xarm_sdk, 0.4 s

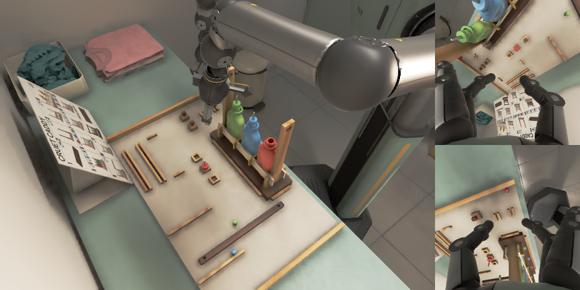R 551 -195 155, 1 1 -100, -96 -28 -1, 51, tips 0 -35 145, 23 100 132, 0 34 147, -23 102 129. L 553 120 306, 8 -17 -98, 33 93 -13, 43, tips 0 31 144, 23 -96 135, 0 -30 147, -23 -101 130. Base. Camera 569 719 949, -3 -60 -80, -100 7 -1
right.set_servo_cartesian([550.9, -194.8, 154.9, -179.5, 0.2, -74.0])
right.set_gripper_position(342)
right.move_thumb(0.0, -34.9, 145.0)
right.move_index(23.0, 99.9, 131.6)
right.move_middle(0.0, 33.5, 146.7)
right.move_ring(-23.0, 102.4, 128.9)
left.set_servo_cartesian([553.1, 120.3, 306.1, -172.5, 7.4, 161.2])
left.set_gripper_position(292)
left.move_thumb(0.0, 31.3, 144.4)
left.move_index(23.0, -95.7, 135.1)
left.move_middle(0.0, -29.6, 146.6)
left.move_ring(-23.0, -101.3, 130.3)
base.move(0.0, 0.0, 0.0)

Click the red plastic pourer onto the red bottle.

right.set_servo_cartesian([550.7, -195.3, 154.8, -179.4, 0.3, -74.0])
right.set_gripper_position(346)
right.move_thumb(0.0, -35.3, 145.0)
right.move_index(23.0, 103.1, 128.5)
right.move_middle(0.0, 34.1, 146.7)
right.move_ring(-23.0, 102.5, 128.8)
left.set_servo_cartesian([571.1, 123.6, 204.1, -170.8, -3.6, 177.8])
left.set_gripper_position(293)
left.move_thumb(0.0, 31.6, 144.4)
left.move_index(23.0, -101.3, 129.8)
left.move_middle(0.0, -29.8, 146.5)
left.move_ring(-23.0, -102.7, 128.9)
